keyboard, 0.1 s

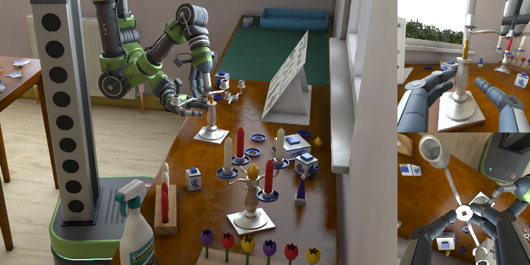R 6 654 1484, 0 100 0, -39 0 92, 22, tips 0 -21 145, 12 19 146, -12 17 146. L 12 762 1598, 79 -2 -61, -61 -2 -79, 38, tips 0 29 146, 12 -26 146, -12 -26 146. Base. Camera 1578, 0 47 88, 100 0 0

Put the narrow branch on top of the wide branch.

R> d9 w13 q4 x15 thumb 0 -1 0 L> a8 r11 w2 k1 e2 j3 index 0 -1 1 middle 0 -1 1
